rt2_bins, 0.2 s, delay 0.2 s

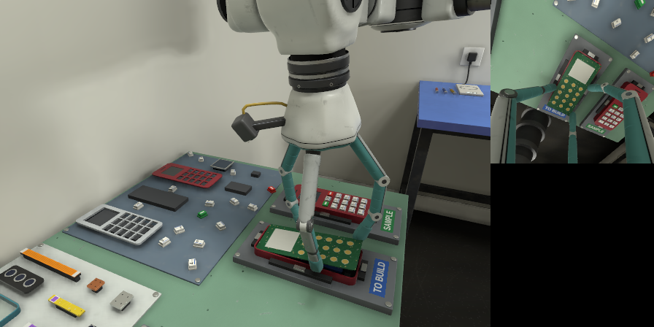R 317 108 834, -7 -12 -99, 43 -90 8, 72, tips 0 -44 198, 36 22 199, -36 22 200. Base. Camera 117 402 1105, 70 -57 -43, -63 -78 -1

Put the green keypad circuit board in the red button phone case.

0 128 128 128 128 128 128 151 128 126 129 128 129 128 127 129 128 128 128 128
